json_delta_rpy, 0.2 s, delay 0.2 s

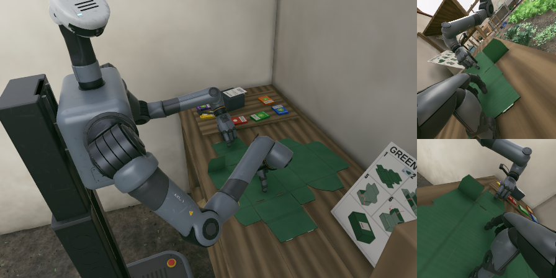R 535 -47 836, 1 3 -100, 5 100 3, 65, tips 18 -11 121, 28 97 126, 6 44 75, -13 40 66. L 526 229 829, 11 -16 -98, 0 99 -16, 34, tips 17 -11 111, 27 -80 112, 6 -43 75, -13 -41 67. Base. Camera 114 -771 1613, 25 78 -57, 94 -34 -6

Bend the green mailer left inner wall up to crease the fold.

{"right": {"grip": 0.51}, "left": {"position": {"x": -1.0, "y": 1.2, "z": 10.3}, "rotation": {"roll": -8.2, "pitch": -0.1, "yaw": -0.9}, "grip": 0.30}}
